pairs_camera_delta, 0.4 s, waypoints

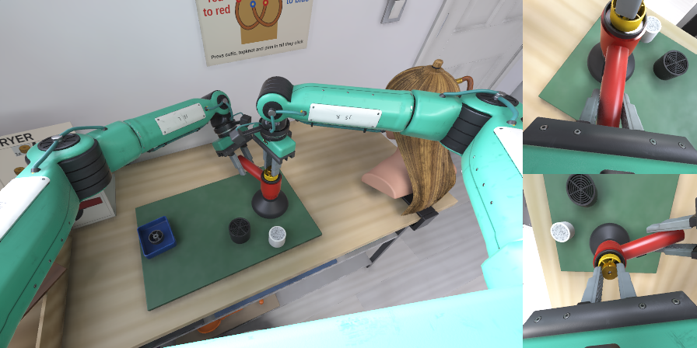R 28 -17 651, -1 65 76, -58 -62 53, 22. L -46 -19 755, 42 83 36, -69 55 -48, 31. Base. Head -9 49. Camera 669, 0 -65 -76

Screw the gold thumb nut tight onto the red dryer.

R: position x=+0 y=+0 z=+0 rotation rx=-0.3 ry=+4.3 rz=+4.6 grip=+12 | L: position x=+0 y=+0 z=+0 rotation rx=+0.1 ry=+0.0 rz=+0.1 grip=-31 | base forward=+0 left=+0 turn_left=+0.0
